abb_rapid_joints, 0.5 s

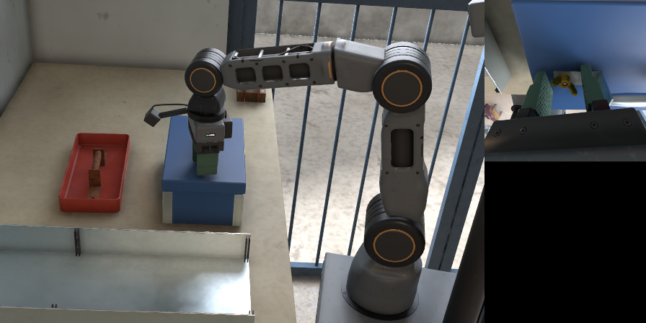R joints 1 1 102 0 77 -24, 438 -8 942, -1 0 -100, 38 -92 0, 41. Torso joints 296. Base. Camera 212 1094 1648, 12 -84 -53, -98 -18 6
MoveAbsJ [1.2,1.4,102.0,0.1,77.0,-23.9], vmax, fine, tool0;
g_MoveTo 40.6;
Set_torso [296.4];
Set_base [0.0,0.0,0.0];

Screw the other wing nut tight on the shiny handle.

MoveAbsJ [1.2,1.4,102.0,0.0,77.0,-29.3], vmax, fine, tool0;
g_MoveTo 0.6;
